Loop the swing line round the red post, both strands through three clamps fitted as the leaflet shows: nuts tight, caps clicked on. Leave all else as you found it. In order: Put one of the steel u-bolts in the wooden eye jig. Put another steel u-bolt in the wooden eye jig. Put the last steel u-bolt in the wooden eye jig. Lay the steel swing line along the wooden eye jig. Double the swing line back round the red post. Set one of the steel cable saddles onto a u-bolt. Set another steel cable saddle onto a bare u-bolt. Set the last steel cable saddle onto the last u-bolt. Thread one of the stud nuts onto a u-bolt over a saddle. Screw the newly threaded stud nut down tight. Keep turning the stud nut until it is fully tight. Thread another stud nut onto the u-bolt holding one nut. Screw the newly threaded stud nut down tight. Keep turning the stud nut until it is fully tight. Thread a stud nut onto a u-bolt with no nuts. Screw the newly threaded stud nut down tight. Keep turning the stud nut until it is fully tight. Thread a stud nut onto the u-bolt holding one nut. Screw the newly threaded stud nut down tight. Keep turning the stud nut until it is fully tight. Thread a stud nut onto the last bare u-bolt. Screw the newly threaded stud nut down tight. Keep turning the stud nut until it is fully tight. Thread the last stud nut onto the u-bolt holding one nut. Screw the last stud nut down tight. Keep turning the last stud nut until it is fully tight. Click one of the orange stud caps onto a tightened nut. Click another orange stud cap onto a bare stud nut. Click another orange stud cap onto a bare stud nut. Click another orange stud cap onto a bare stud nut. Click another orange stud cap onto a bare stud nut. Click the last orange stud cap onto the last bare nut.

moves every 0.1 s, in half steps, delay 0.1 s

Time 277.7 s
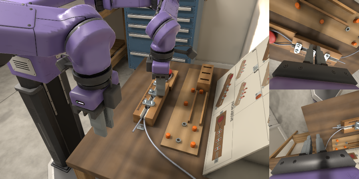C537 R479586325500600500542500591018e400511307 L517607383500600500472500404012e526551467

L491500490500644500500e495544487
L490500492500644500500e493544489
L488500495500636500500e493540489
L493500496498596501500e495530495
L496500499498542501510
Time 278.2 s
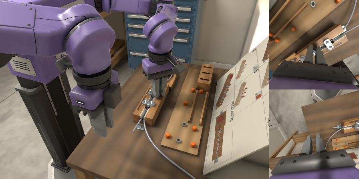C537 R479586325500600500542500591018e400511307 L515607381500600500403500474012e524560464

L502500501500470500508e502494506
L507500504500412500500
L510500506500374500500e507462511
L510500508500360500500e507458511
L509498510500358500500e505460513
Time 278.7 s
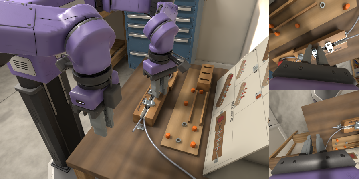C537 R479586325500600500542500591018e400511307 L516607382500600500427500432020e525557466

L507498511500358500500e505454513
L505498511500358500500e503452512
L501500512500358500500e503454510
L499498513500356500500e500452508
L497500513500364500500e499452511
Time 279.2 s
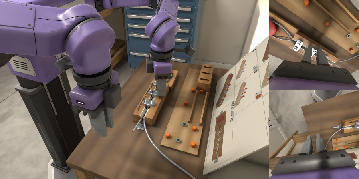C537 R479586325500600500542500591018e400511307 L517607384500600500512500401020e526550467

L496502509500404500500e498466507
L497498505500448500500e499484504
hold
L500500500
hold
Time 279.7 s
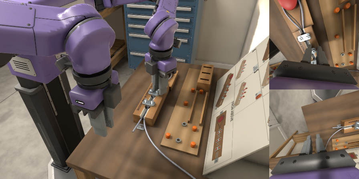C537 R479586325500600500542500591018e400511307 L516607386500600500561500421020e525543469

hold
L501500496500548500480
L504500493500594500500e501528498
L503500489500630500500e501546489
L501500487500640500500e499550490
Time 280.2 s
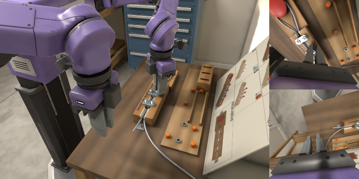C537 R479586325500600500542500591018e400511307 L517607385500600500524500403012e526547468

L499500488500642500500e498546486
L497500488500644500500e496544486
L493500489500644500500e496548491
L492500492500644500500e495544487
L490502494500642500500e493546489
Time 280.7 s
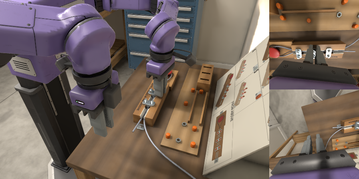C537 R479586325500600500542500591018e400511307 L516607382500600500428500431012e525557465

L488500495500634500500e493540489
L491500496500596500500e494530493
L496500499500552500510
L498500501500518500508
hold
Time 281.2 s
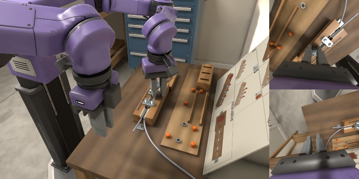C537 R479586325500600500542500591018e400511307 L514607381500600500401500487021e524562464

L500500500
L500500500500492500500
L504500501500452500500
L507498504500408500500e506470507
L512498505500374500500
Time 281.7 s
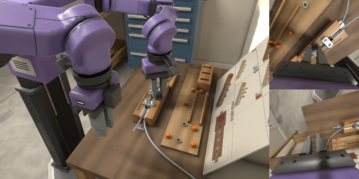C537 R479586325500600500542500591018e400511307 L515607381500600500406500466020e524560464

L510498508500360500500e505462513
L509500510500358500500e506458515
L507500511500358500500e505458511
L504502514500358500500e504456515
L501498512500356500500e503458510
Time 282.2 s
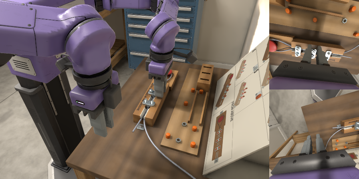C537 R479586325499600500542500591018e400511307 L517607383500600500480500402020e526551467

Re498500501 L499498513500356500500e503454510
L497500511500364500500e499454511
L498500509500404500500e498466509
L497498505500448500480e499480502
hold
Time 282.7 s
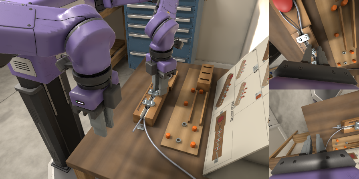C537 R479586325500600500542500591018e400511307 L516607385500600500558500418020e525544468

hold
hold
L500500500500508500500
L501500498500542500500
L504500493500582500500e501528498
